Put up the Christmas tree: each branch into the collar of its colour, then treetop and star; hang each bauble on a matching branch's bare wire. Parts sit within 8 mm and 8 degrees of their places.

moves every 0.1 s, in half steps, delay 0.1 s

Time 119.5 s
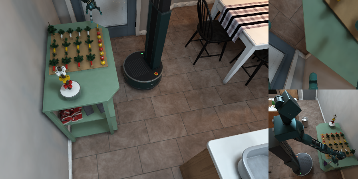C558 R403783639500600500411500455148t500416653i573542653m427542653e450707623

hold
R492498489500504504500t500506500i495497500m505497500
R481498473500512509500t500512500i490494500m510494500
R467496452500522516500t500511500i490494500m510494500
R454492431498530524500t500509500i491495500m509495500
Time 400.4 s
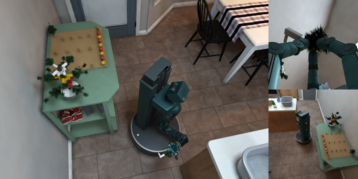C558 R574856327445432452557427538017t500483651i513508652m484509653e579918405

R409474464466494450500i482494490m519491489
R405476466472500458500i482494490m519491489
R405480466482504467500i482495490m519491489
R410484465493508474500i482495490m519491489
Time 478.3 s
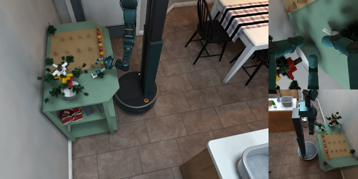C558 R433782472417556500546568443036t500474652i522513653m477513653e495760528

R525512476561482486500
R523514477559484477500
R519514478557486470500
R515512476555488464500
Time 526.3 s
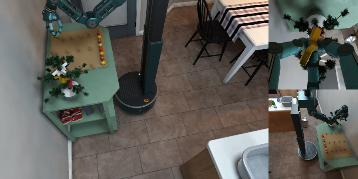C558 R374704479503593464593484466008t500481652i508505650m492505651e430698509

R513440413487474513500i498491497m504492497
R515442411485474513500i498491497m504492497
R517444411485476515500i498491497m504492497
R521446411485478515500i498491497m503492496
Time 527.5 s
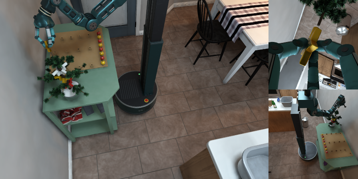C558 R386678428504583444599505515008t500481652i508505650m492505651e433685487

Ri498491497m503492496
Ri498491497m503492496
Ri498491497m503492496
R500502500i498491497m503492497
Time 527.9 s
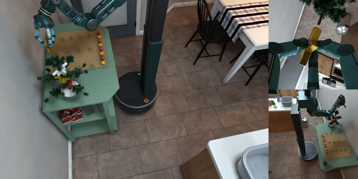C558 R386678428504583444599505515008t500481652i508505650m492505650e433685487

R500508502i498491497m503492497
R500514502i498491497m503492497
R500516502i498491497m504492497
R500516500i498491497m504492497
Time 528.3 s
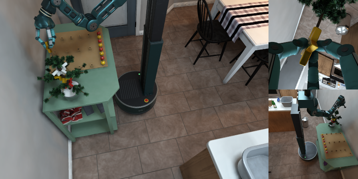C558 R386680429504583444599505515008t500481652i508505650m492505651e433686487

R498516500i498491497m504492497
R500518500i498491497m503492497
R500522500i498491497m503492496
R500520500i498491497m504492496
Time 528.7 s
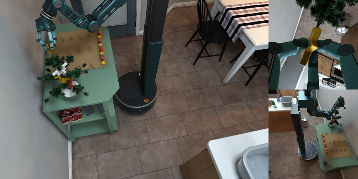C558 R386684429504583444599505515008t500481652i508505650m492505651e435688488

R500512500i498491497m503492496
Ri498491497m503492497
Ri498491497m503492497
Ri498491497m503492497
Rt500511495i497495498m503494498
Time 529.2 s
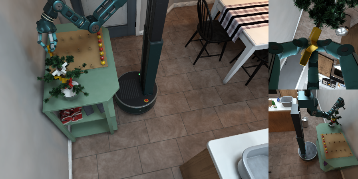C558 R386687429504583444599505515008t500481652i508505650m492505651e435690489

Rt500504498i499498499m501498499
Rt500499500i501500500m499500500
Rt500499500i501501500m499501500
Rt500499500i502501500m498501500
Rt500499499i503502500m497502500
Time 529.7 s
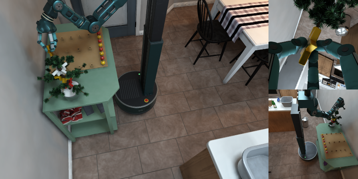C558 R386687429504583444599505515011t500479653i508505650m491505651e435690489

Rt500495499i508505500m492504500
Rt500492499i512507501m488507501
Rt500494500i510506502
Rt500499501i507504502
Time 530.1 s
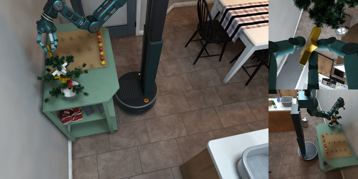C558 R386687429504583444599505515025t500474652i516509650m484509651e435690489

R500498502t500502500m497502501
R500490508t500502500
R499482512
R497474518
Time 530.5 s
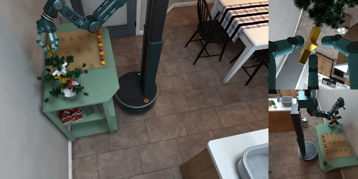C558 R386686429504583444599505515035t500473652i522513652m478513652e435690489

R497468522
R497470520
R499478514500498500500
R500488508
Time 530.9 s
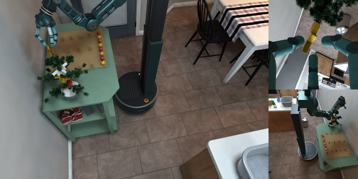C558 R386680433504583444599505515035t500473652i522513652m478513652e432687490

hold
hold
hold
R495506520504502498500t500496500i505503500m495503500
R489512545506504496500
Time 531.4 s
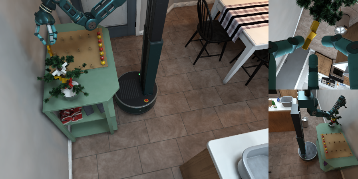C558 R386678434505583444599505516035t500473652i522513652m478513652e432686490

R482524567509506489500
R481536583513510485500m499501500
R480546591513514481500t500499500
R482552591513516479500
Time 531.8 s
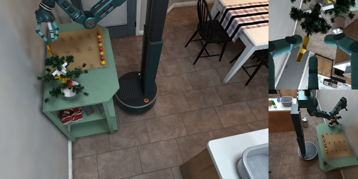C558 R383683448508586449599497511045t500469652i527516652m473516652e429688497

R483558587513518477500
R483562585513520477500
R483562583513520479500
R485562583511520479500
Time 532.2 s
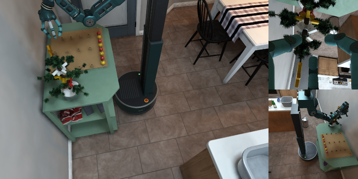C558 R379696468516588455598480496046t500469652i527516652m473516652e427692507

R487566585509520479500
R491566585509522479500
R495564584509524481500
R497564584509524481500
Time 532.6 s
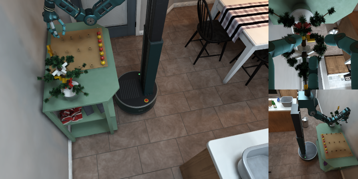C558 R376710486523588458592466479046t500469652i527516652m473516652e427697517

R501564584509522481500
R505564586509524481500
R509560588509526481500
R511558589507526482500
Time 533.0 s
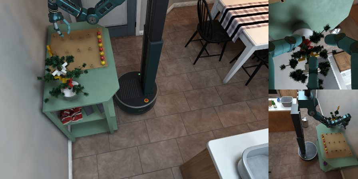C558 R377724505528587459580455461046t500469652i527516652m473516652e430702527

R515556589507526482500
R519556589507526482500
R523554589507528484500
R528552590509528485500
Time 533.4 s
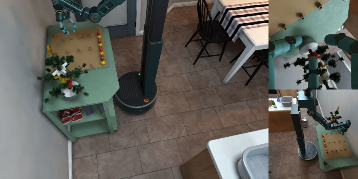C558 R380737525532584457563447444046t500469652i527516652m473516652e433706536

R527550588507528486500
R529550588507528486500
R532548590509528487500
R536548590509528489500
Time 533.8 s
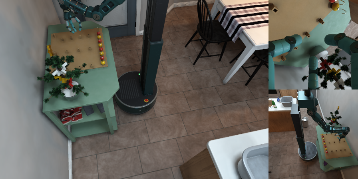C558 R386748544532583454543444429046t500469652i527516652m473516652e437709545

R537548588507526492500
R537546588510526493500
R539546588510526493500
R541544588510526493500
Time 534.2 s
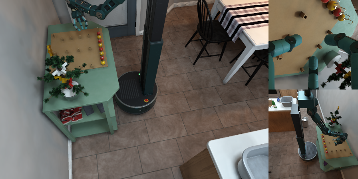C558 R394759564528583452523446419046t500469652i527516652m473516652e443712553

R543544586512526497500
R545546585514524499500
R547546583514522499500
R547544581514522499500
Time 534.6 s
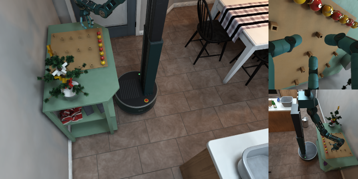C558 R404769583522586454505452412046t500469652i527516652m473516652e449713560

R547546577514524501500
R542544570512522505500
R531536550510518505500
R520526531508514504500
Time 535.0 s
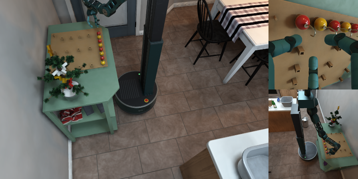C558 R413779600513590459490460409046t500469652i527516652m473516652e455715566

R509514515506508502500
hold
hold
R500498498
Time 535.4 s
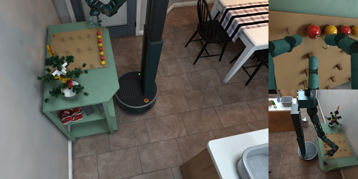C558 R416783605509592462484464408046t500469652i527516652m473516652e457716567

hold
hold
R502518492
R503538484
